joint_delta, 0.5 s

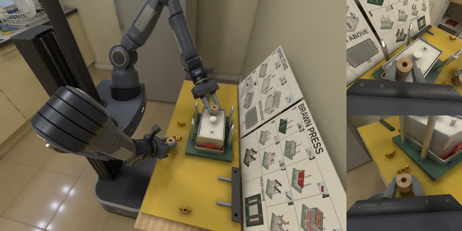R joints 24 47 4 137 114 37 -23, 362 -91 41, 40 72 -57, 87 -49 0, 34. L joints 4 38 5 116 112 22 16, 526 57 133, 53 -62 -57, -76 -65 -1, 34. Torso joints 540. Base. Camera 514 -541 665, -20 69 -70, 97 24 -5

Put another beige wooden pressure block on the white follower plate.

R500500500500500500500467 L505501505497486494515516 B500500500
